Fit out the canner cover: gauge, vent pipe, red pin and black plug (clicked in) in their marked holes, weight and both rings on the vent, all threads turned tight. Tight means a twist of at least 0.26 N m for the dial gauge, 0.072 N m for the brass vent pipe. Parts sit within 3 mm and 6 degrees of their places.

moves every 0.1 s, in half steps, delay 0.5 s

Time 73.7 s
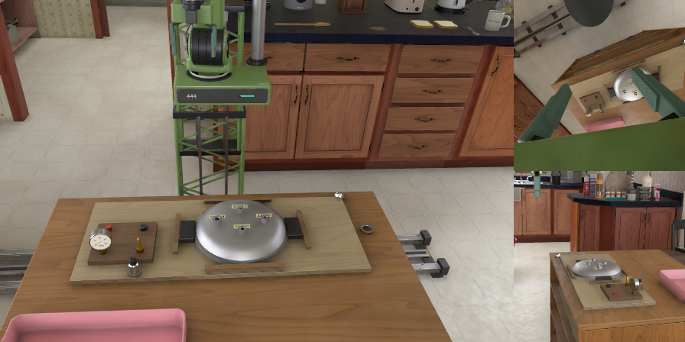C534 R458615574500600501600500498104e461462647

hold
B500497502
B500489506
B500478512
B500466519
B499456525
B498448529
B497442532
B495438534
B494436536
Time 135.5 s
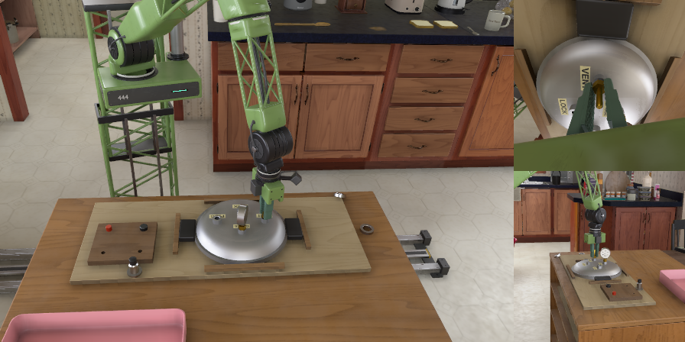C534 R515707498500600500532500405017e483540538

R498500501500564500500
R498500501500546500500
R498500501500526500500
hold
hold
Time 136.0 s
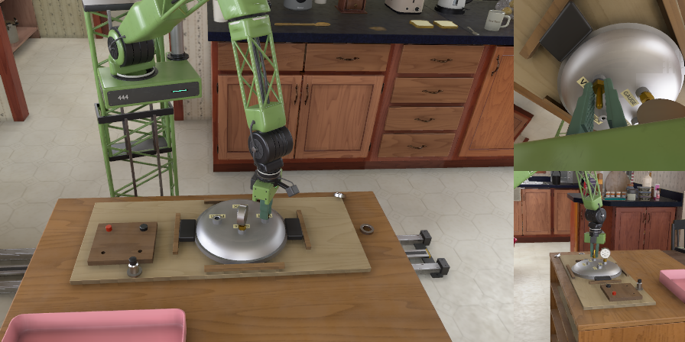C534 R515708498500600500458500409017e483540538

R498500501500498500513
hold
hold
R500500500500494500500
R502500499500482500500
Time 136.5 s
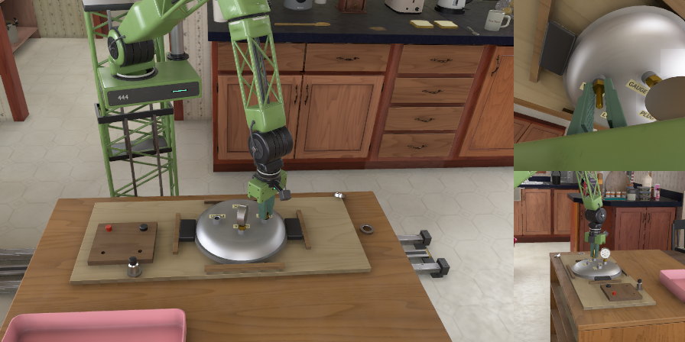C534 R515708498500600500433500425017e483540538

R500500500500468500500
R500500500500446500500
R500500500500426500500
R500500500500418500500
R500500500500418500500
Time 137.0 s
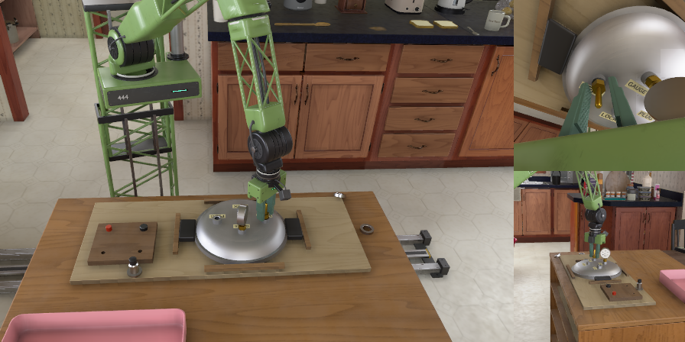C534 R515708498500600500436500423030e483540538

R500500500500418500500
R500500500500418500500
R500500500500418500500
R500500500500418500500
R500500500500418500500
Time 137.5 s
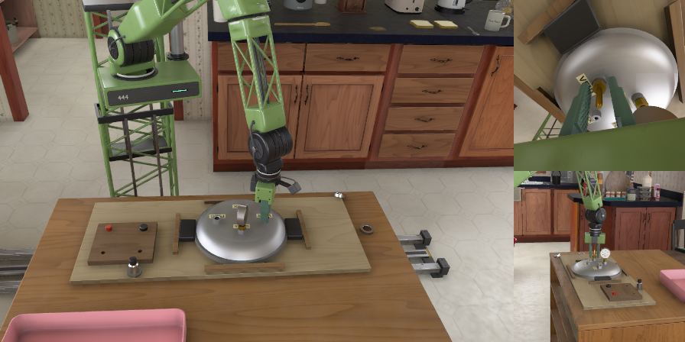C534 R515708498500600500490500401030e483540538

R500500500500418500500
R500500500500418500500
R500500500500418500500
R500500500500418500500
R500500500500418500500
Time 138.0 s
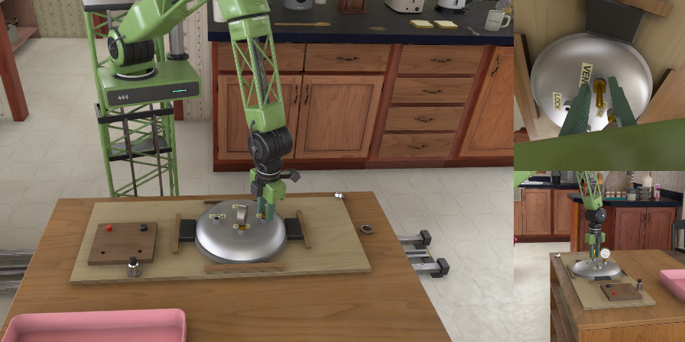C534 R515708498500600500561500421030e483540538

R500500500500418500500
R500500500500418500500
R500500500500416500500
R500500500500416500500
R500500500500418500500
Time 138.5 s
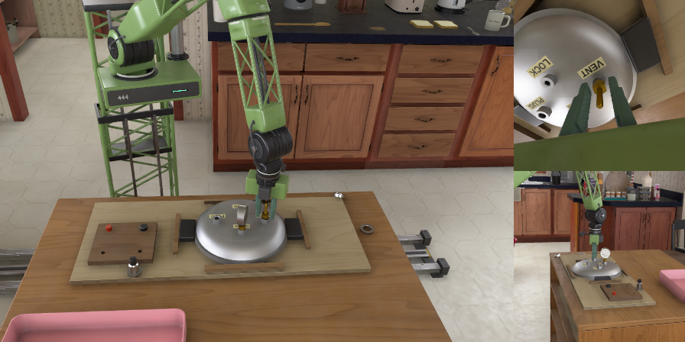C534 R515708498500600500599500484030e483540538

R500500500500418500500
R500500500500418500500
R500500500500418500500
R500500500500418500500
R500500500500418500500
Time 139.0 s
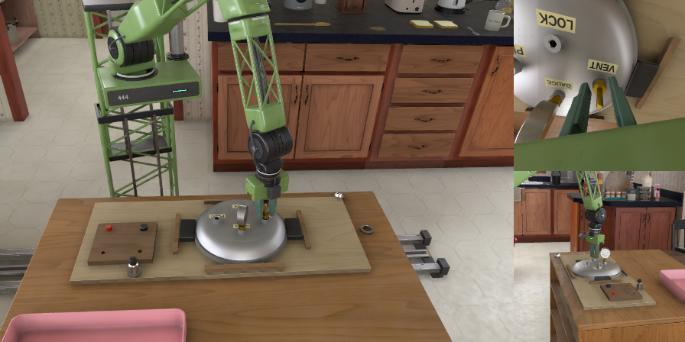C534 R515707498500600500582500557030e483540538

R500500500500418500500
R500500500500418500500
R500500500500418500500
R500500500500418500500
R500500500500416500500
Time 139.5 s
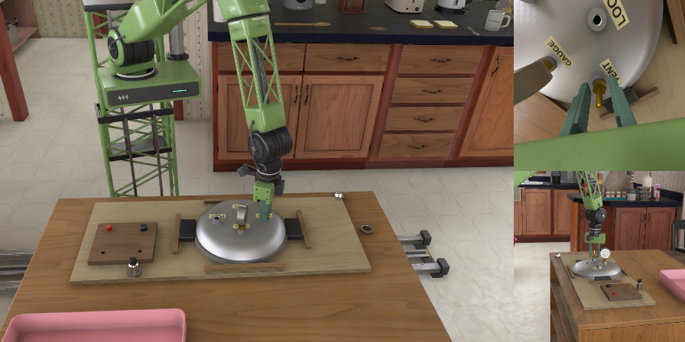C534 R515707498500600500521500598030e483540538

R500500500500416500500
R500500500500418500500
R500500500500418500500
R500500500499428498500
R500500500499444498500
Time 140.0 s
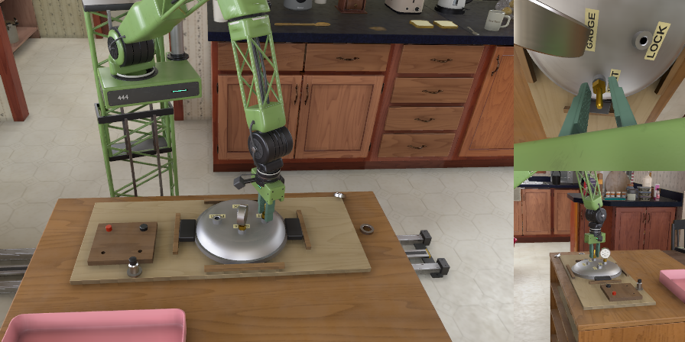C534 R515707498500600500448500585030e483540538

R500500500500466500470
R500500500500484500500
hold
hold
R500500500500510500500
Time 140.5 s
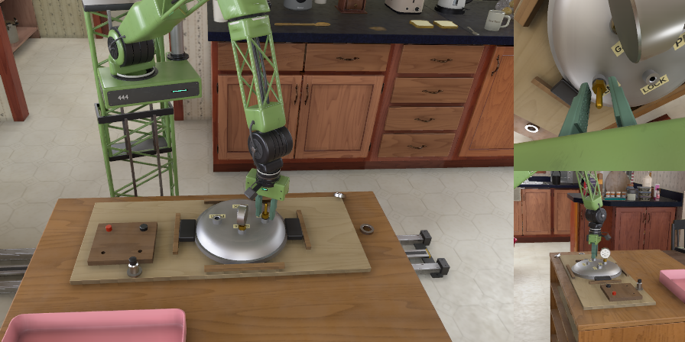C534 R515707498501600500405500531030e483540538

R500502500500526500500
R500502500500546500500
R498502501500566500500
R498502501500578500500
R498502501501582502500
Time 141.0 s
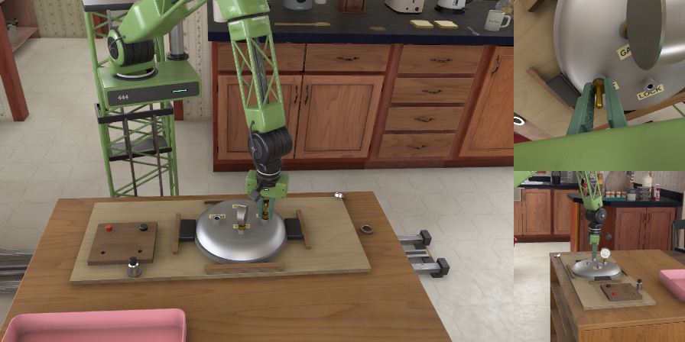C534 R515708498501600500402500520018e483540538

R500502500500582500500
R500502500500582500500
R498502501501582502500
R498502501500582500500
R498502501500582500500
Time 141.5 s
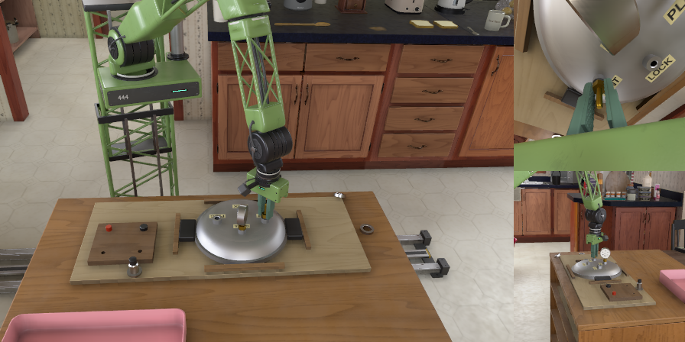C534 R515708498501600500426500567017e483540538

R498502501500584500500
R500502500502584499500
R500500500502582499500
R498500501500582500500
R498500501500582500500
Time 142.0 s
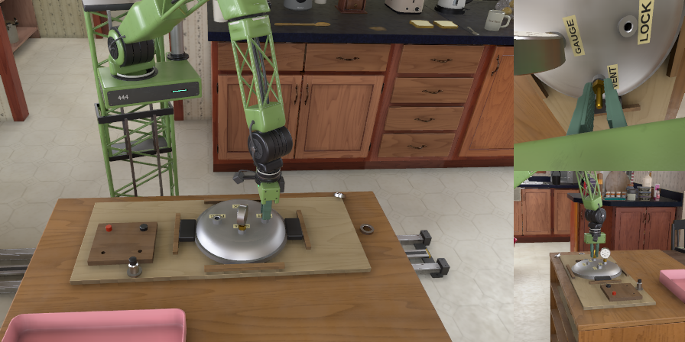C534 R515708498500600500500500600017e483540538

R500500500502582499500
R500500500502582499500
R500500500500582500500
R500500500500584500500
R500500500502584499500
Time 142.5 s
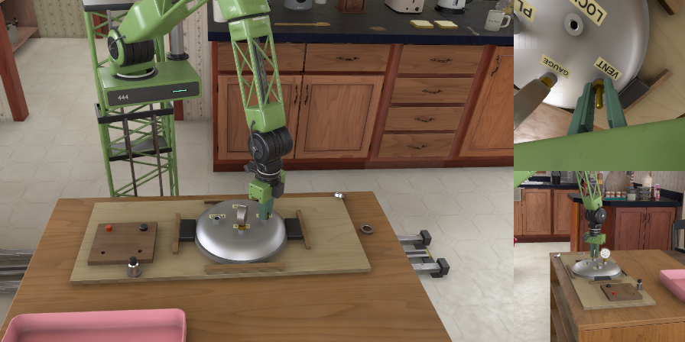C534 R515708498500600499563500577017e483540538

R498500501500582500500
R500500500500582500500
R500500500502582499500
R500500500499582498500
R500500500499582498500
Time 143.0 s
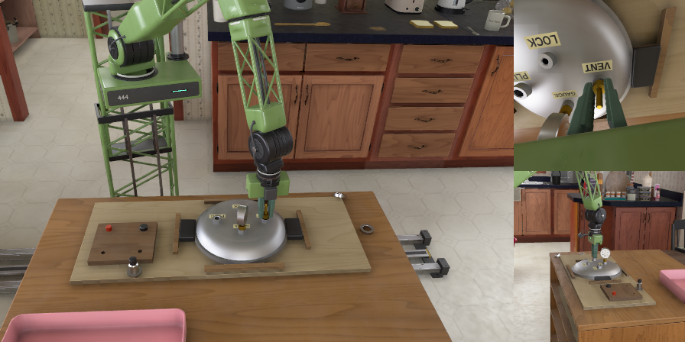C534 R515708498500600500599500512017e483541538

R500500500500582500500
R500500500500582500500
R500500500499582498500
R500500500499582498500
R500500500500582500500
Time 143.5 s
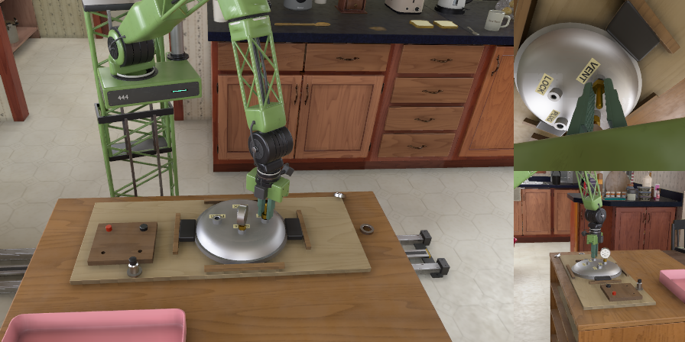C534 R515708498500600500581500441017e483541538

R500500500500584500500
R500500500499584498500
R500500500500582500500
R500500500500578500500
R500500500499564498500
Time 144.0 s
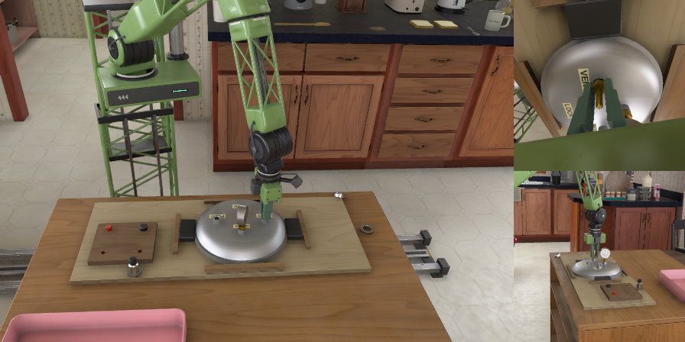C534 R515708498500600500510500401017e483541538

R500500500500548500500
R500500500500526500500
hold
hold
R500500500500498500513
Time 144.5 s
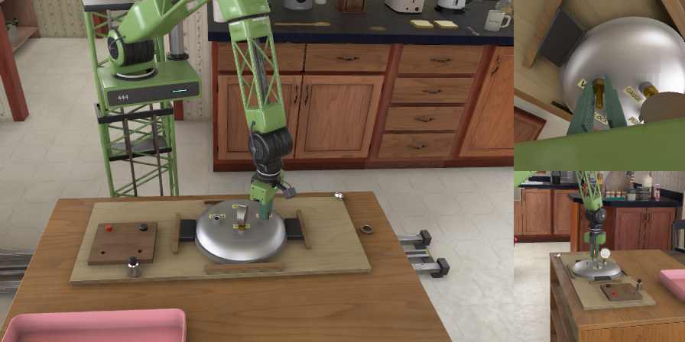C534 R515708498500600500447500415017e483541538

hold
hold
R500500500500496500500
R500500500500484500500
R500500500500468500500
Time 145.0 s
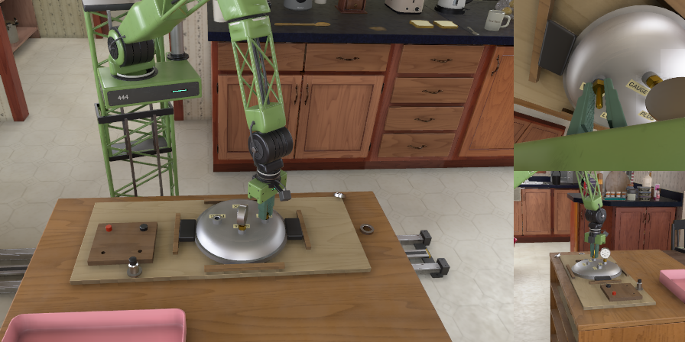C534 R515708498500600500434500425017e483541538

R500500500500446500500
R500500500500428500500
R500500500500418500500
R500500500499416498500
R500500500499418498500
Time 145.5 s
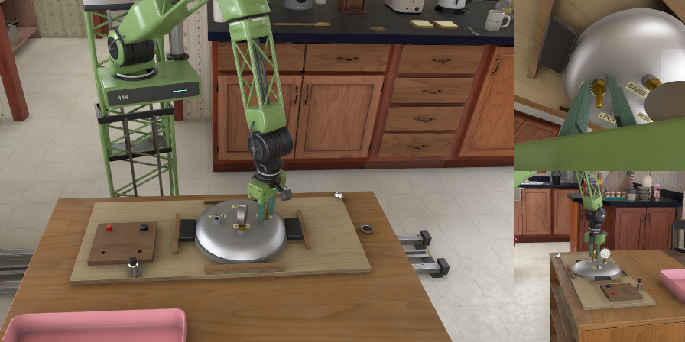C534 R515708498500600500441500420030e483541538

R498500501500418500500
R500500500500418500500
R500500500500418500500
R500500500500418500500
R500500500500418500500
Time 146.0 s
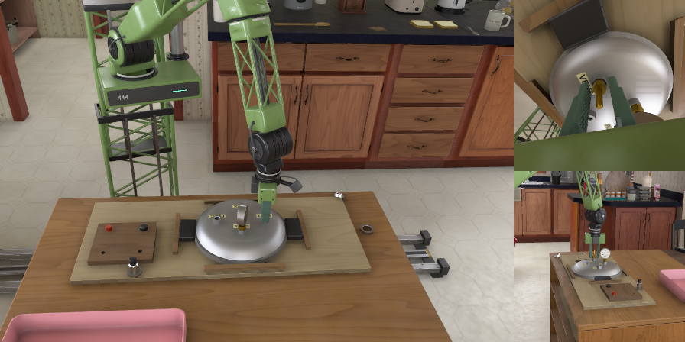C534 R515708498501600500505500400030e483541538

R500500500500418500500
R500500500498418501500
R500500500498416501500
R500500500500418500500
R500500500500418500500
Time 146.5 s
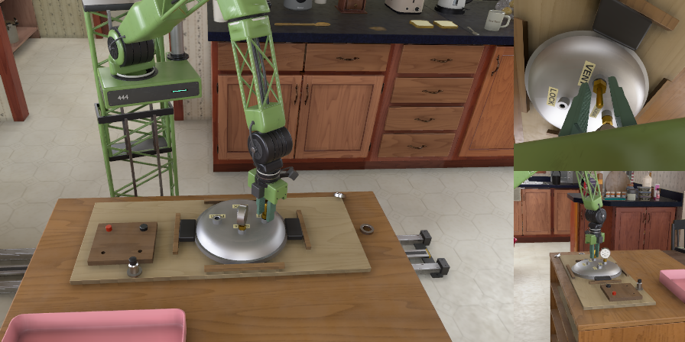C534 R515708498500600500572500431030e483541538

R500500500500418500500
R500500500500418500500
R499500498500418500500
R500500500500418500500
R500500500500418500500
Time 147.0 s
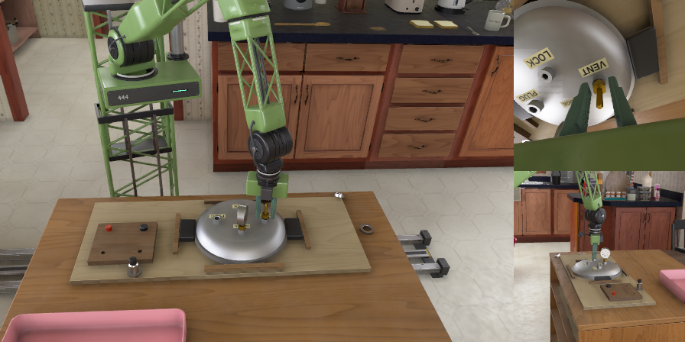C534 R515708498500600500600500499030e483541538

R500500500500418500500
R500500500500416500500
R500500500500416500500
R500500500500418500500
R500500500498418501500
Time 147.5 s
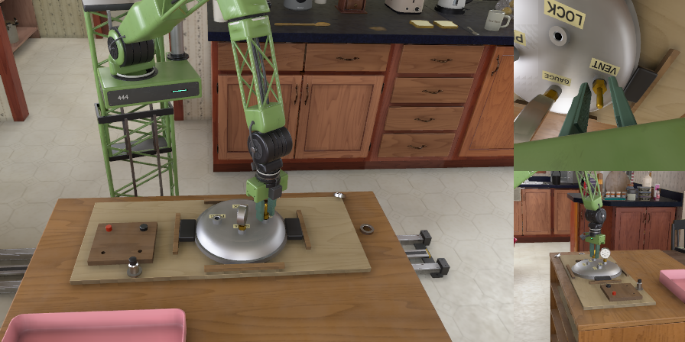C534 R515708498500600500573500568030e483541538

R500500500498418501500
R500500500500418500500
R500500500500418500500
R500500500500418500500
R501500502500418500500
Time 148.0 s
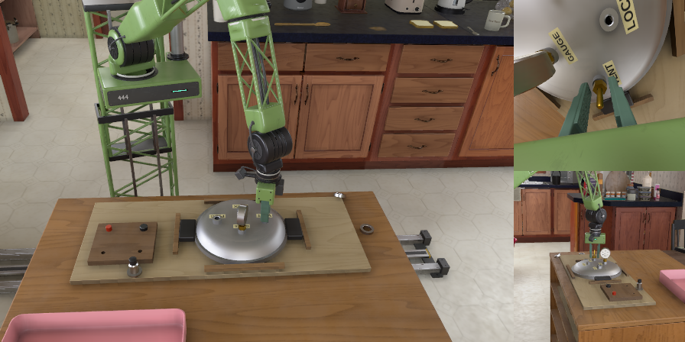C534 R515708498500600500506500600030e483541538

R500500500500418500500
R500500500500418500500
R500500500500426500500
R500500500500444500500
R500500500500466500470
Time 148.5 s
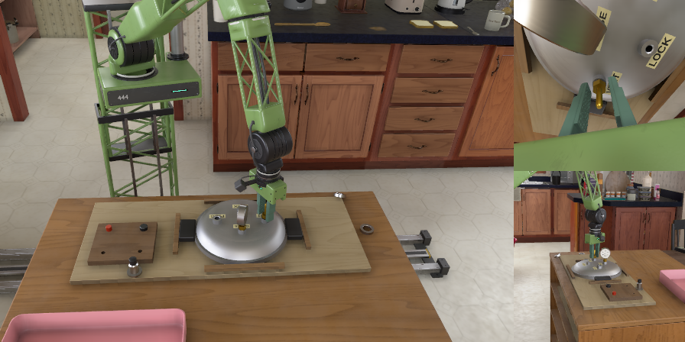C534 R515708498500600500430500571030e483541538

R500500500500484500500
hold
hold
R500500500500510500500
R500502500500526500500
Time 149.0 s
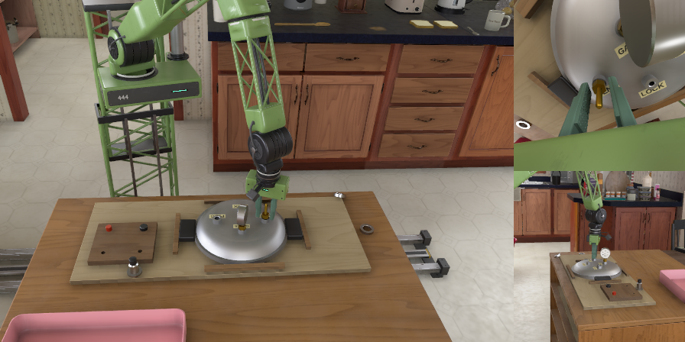C534 R515708498500600500403500524030e483541538

R500502500500546500500
R500502500500566500500
R500502500500578500500
R500502500500582500500
R498502501500582500500
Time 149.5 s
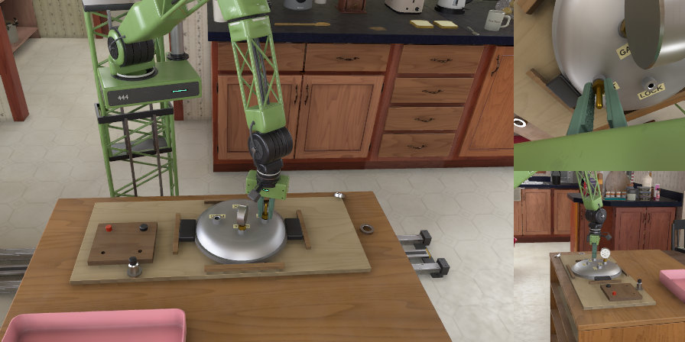C534 R515708498500600500403500525017e483541538

R498502501500582500500
R498500501500582500500
R500500500500582500500
R500500500500582500500
R500500500500582500500
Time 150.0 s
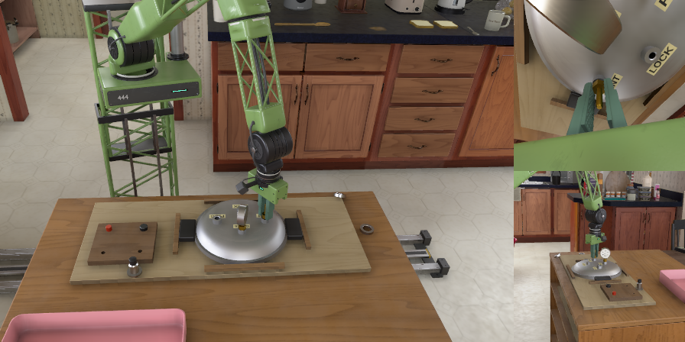C534 R515708498500600500437500578017e483541538

R498500501500582500500
R498500501500582500500
R498500501500584500500
R498500501500584500500
R500500500500582500500
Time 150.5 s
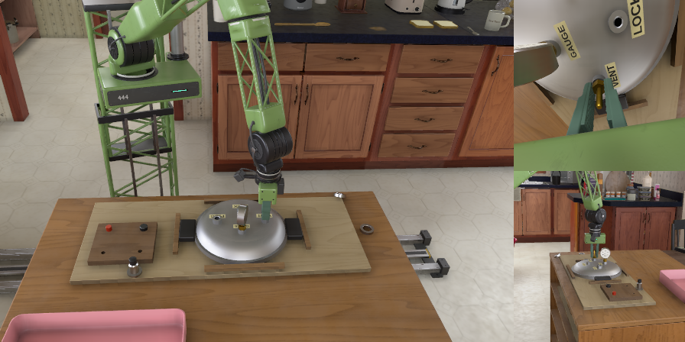C534 R515708498500600500515500599017e483541538

R500500500500582500500
R498500501500582500500
R498500501502582499500
R498500501502582499500
R500500500500582500500
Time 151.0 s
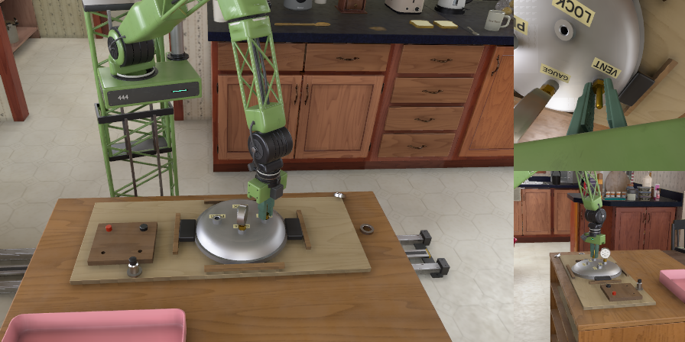C534 R515708498500600500575500567017e483541538

R500500500500582500500
R500500500500584500500
R498500501500584500500
R500500500500582500500
R500500500500582500500
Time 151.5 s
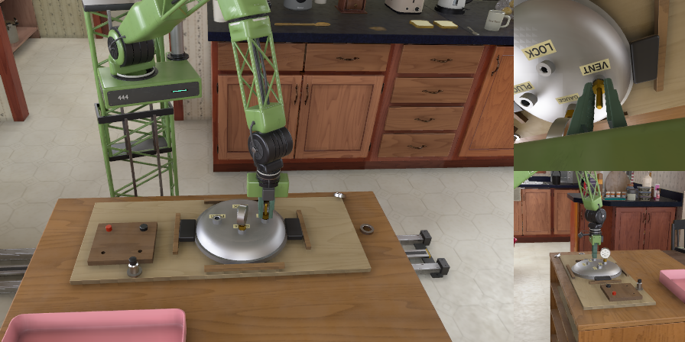C534 R515708498500600500600500498017e483541538

R500500500500582500500
R500500500500582500500
R500500500499582498500
R500500500499582498500
R500500500500582500500
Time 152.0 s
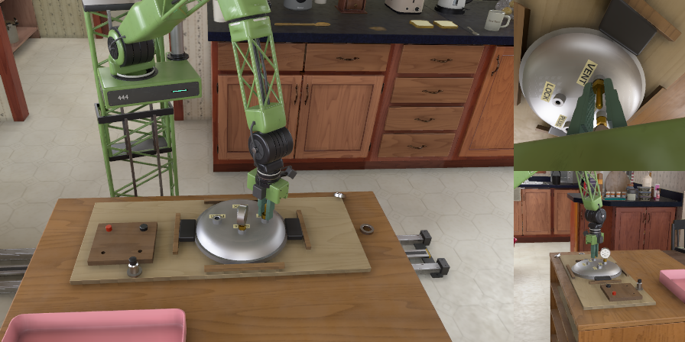C534 R515708498500600500570500429017e483541538

R500500500500582500500
R500500500499582498500
R500500500500580500500
R500500500500566500500
R500500500499546498500
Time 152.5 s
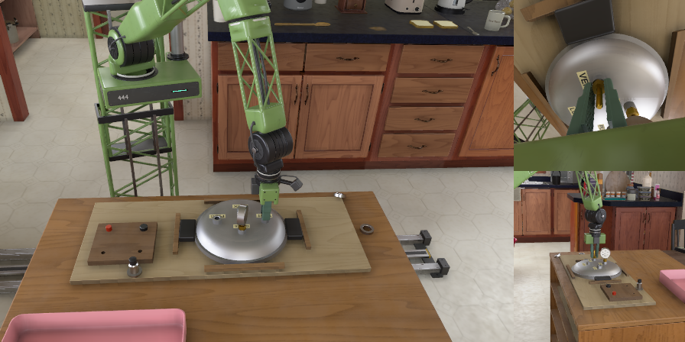C534 R515708498500600500495500400017e483541538

R500500500500524500500
R500498500500508500500
hold
hold
hold
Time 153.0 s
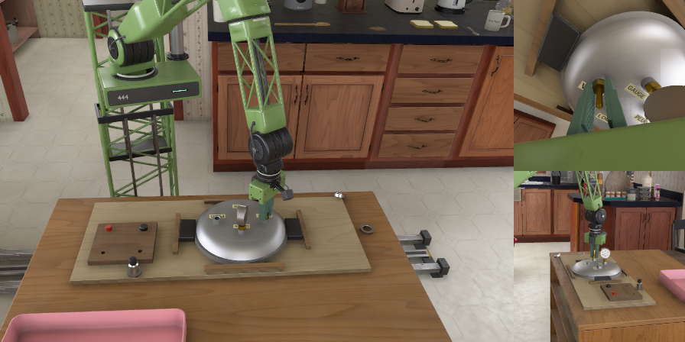C534 R515708498500600500439500421017e483541538

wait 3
R500496500500500500513
hold
hold
R500500500500496500500
R500502500500484500500
R500502500500468500500
R500500500500446500500
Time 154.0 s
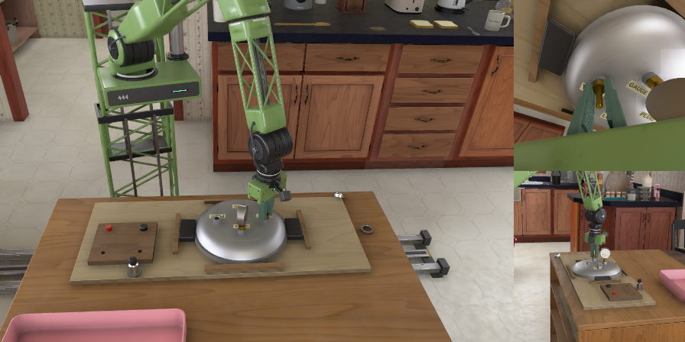C534 R515708498500600500434500425019e483541538

R500500500500428500500
R500500500500420500500
R500500500500418500500
R500500500500418500500
R500500500500420500500
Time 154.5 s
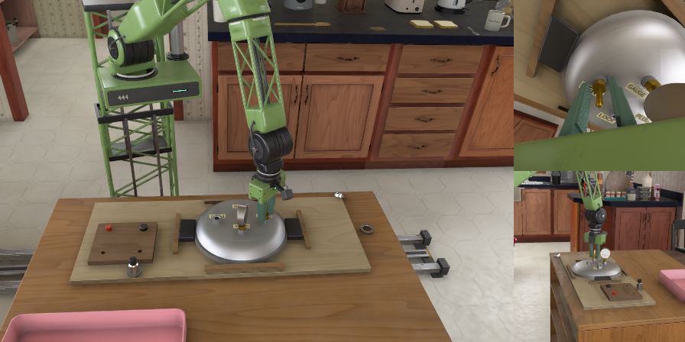C534 R515708498500600500444500417030e483541538

R500500500500420500500
R500500500500418500500
R500500500500418500500
R500500500500418500500
R500500500500420500500
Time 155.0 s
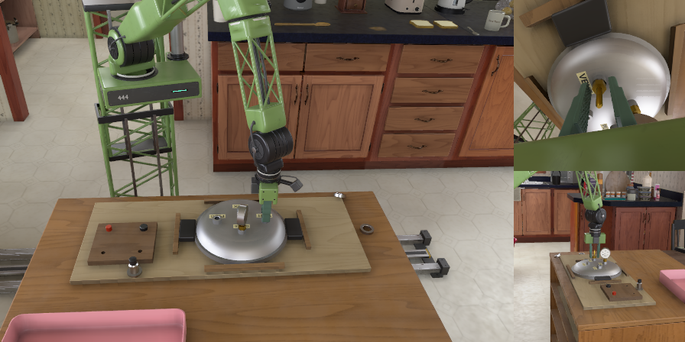C534 R515708498500600500511500401030e483541538

R500500500500422500500
R500500500500436500500
R500500500500454500470
R500500500500476500500
R500500500500492500500
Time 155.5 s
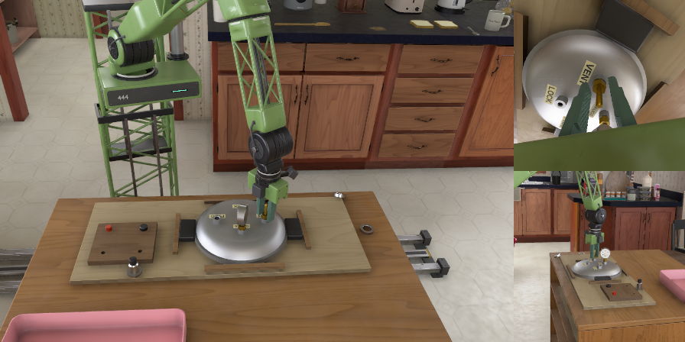C534 R515708498500600500576500435030e483541538

hold
R500500500500504500500
R500500500500516500500
R500502500500532500500
R500502500500548500500
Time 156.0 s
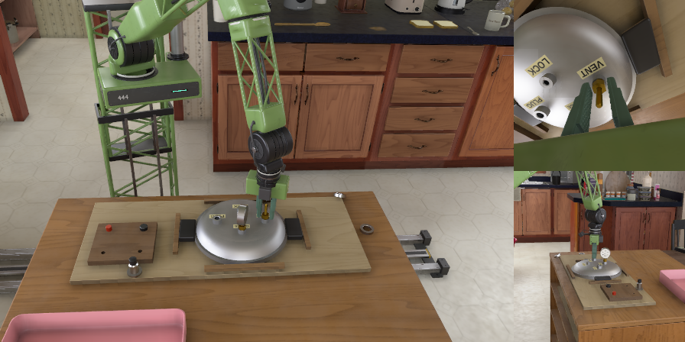C534 R515708498500600500598500480021e483541538

R500500500500560500500
R500500500500564500500
R500500500500566500500
R500500500500566500500
R500500500500564500500
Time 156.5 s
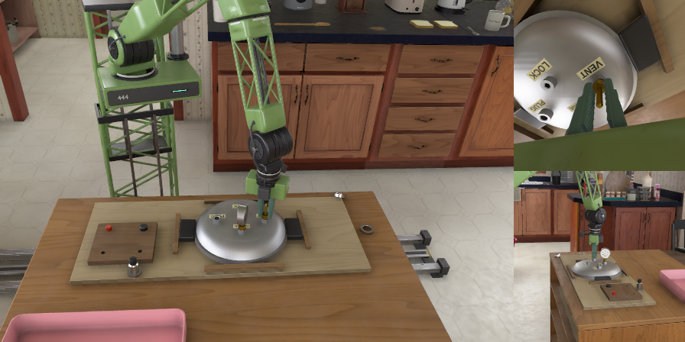C534 R515708498500600500593500465017e483541538

R500500500500554500500
R500500500500542500500
R500500500500524500500
hold
hold
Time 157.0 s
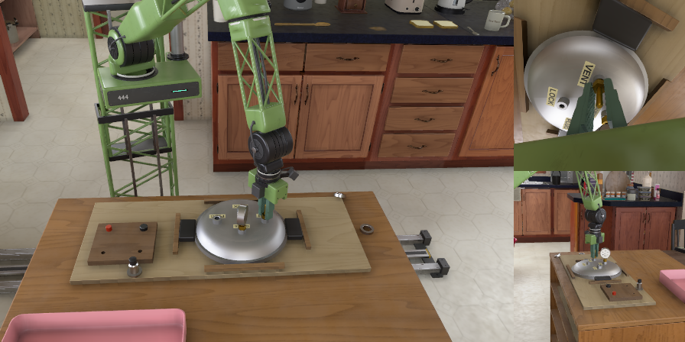C534 R515708498500600500562500422017e483541538

hold
hold
R500502500
hold
hold
